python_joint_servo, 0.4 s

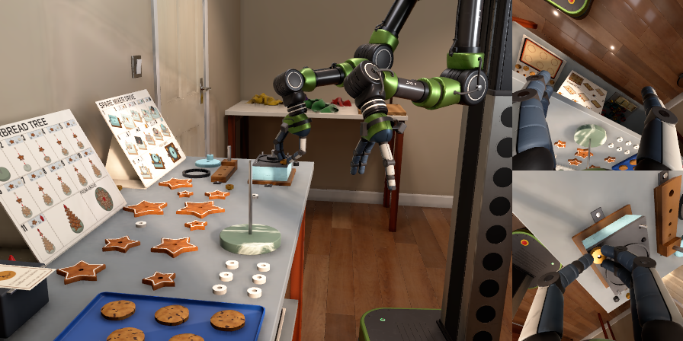R joints -32 27 59 18 -97 60, 541 64 939, 28 -16 -95, 84 -44 32, 10, tips 0 -14 145, 12 13 147, -12 13 147. L joints 30 -9 109 -40 -94 -102, 336 447 983, 0 0 -100, -39 92 0, 126, tips 0 75 145, 12 -74 147, -12 -74 147. Torso joints 816. Base. Camera 575 1664 1302, 4 -97 -25, -100 -4 1
right.servo_j([-0.561, 0.465, 1.023, 0.319, -1.685, 1.051])
right.gripper.move(0.010)
right.move_thumb(0.000, -0.014, 0.145)
right.move_index(0.012, 0.013, 0.147)
right.move_middle(-0.012, 0.013, 0.147)
left.servo_j([0.515, -0.153, 1.909, -0.693, -1.637, -1.780])
left.gripper.move(0.126)
left.move_thumb(0.000, 0.075, 0.145)
left.move_index(0.012, -0.074, 0.147)
left.move_middle(-0.012, -0.074, 0.147)
torso.move(0.816)
base.move(0.000, 0.000, 0.000)

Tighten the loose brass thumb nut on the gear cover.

right.servo_j([-0.552, 0.489, 0.986, 0.340, -1.266, 2.096])
right.gripper.move(0.000)
right.move_thumb(0.000, -0.005, 0.141)
right.move_index(0.012, 0.004, 0.144)
right.move_middle(-0.012, 0.004, 0.144)
left.servo_j([0.514, -0.156, 1.913, -0.693, -1.638, -1.779])
